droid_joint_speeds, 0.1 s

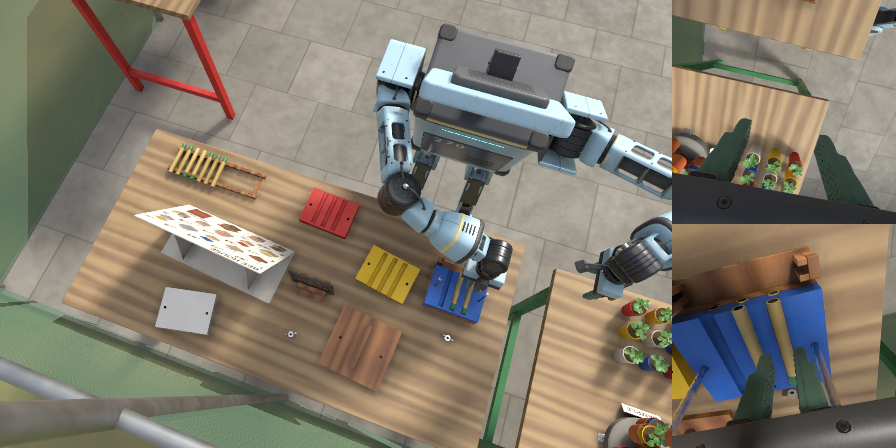R joints 107 -15 -104 71 -97 77 -92, 449 156 113, 19 -1 -98, 2 100 0, 20. L joints 141 73 -105 111 -74 102 -52, 401 398 324, 1 -1 -100, -100 0 -1, 62. Torso joints 472. Base. Camera 859 -90 1540, -30 -14 -94, -34 94 -3

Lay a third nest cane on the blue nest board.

[0.29, 0.06, 0.25, 0.12, 0.19, 0.25, 0.03, 0.82, 0.00, 0.00, 0.00, 0.00, 0.00, 0.00, 0.00, 0.44, 0.000, 0.000, 0.000, 0.00]
